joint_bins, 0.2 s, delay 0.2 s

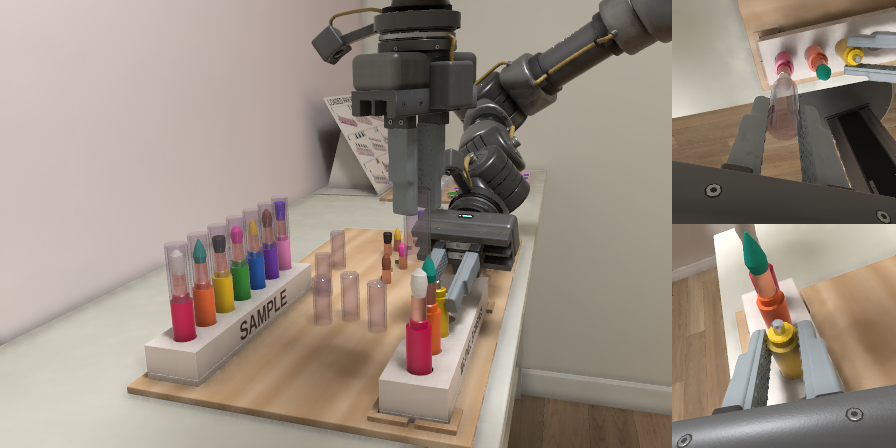R joints 57 31 -101 116 0 -25 -121, 431 50 89, 30 85 -43, 94 -34 0, 22. L joints 114 19 -113 119 -66 13 153, 449 136 212, 0 0 -100, -57 -82 0, 23. Torso joints 778. Base. Camera 424 650 315, 18 -95 -24, -98 -18 -4

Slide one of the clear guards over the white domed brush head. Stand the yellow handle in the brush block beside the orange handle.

128 128 128 128 128 128 128 97 128 128 128 128 128 128 128 45 128 128 128 128
